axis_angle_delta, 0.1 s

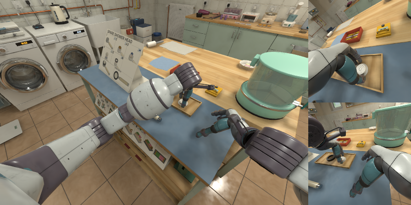R 615 -46 80, 19 61 -77, 95 -30 0, 85, tips 21 -14 152, 22 129 153, 9 54 93. L 766 91 33, 0 0 -100, -97 -25 0, 52, tips 22 -22 153, 34 -94 155, 9 -95 155. Base. Head 24 44. Camera 233 33 514, 65 29 -70, 40 -91 0

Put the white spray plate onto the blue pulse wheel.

right position: 0.0 0.0 0.0; gripper: 8.5; thumb: 0.0 0.0 0.0; index: 0.1 0.0 0.0; middle: 0.0 0.0 0.1
left position: 0.0 0.0 -0.3; rotation: 0.40 -0.56 -0.73 0.7; gripper: 5.2; thumb: 0.0 0.0 0.0; index: 0.0 0.0 0.0; middle: 0.0 0.0 0.0
base: 0.0 0.0 0.0
head: -0.1 0.0
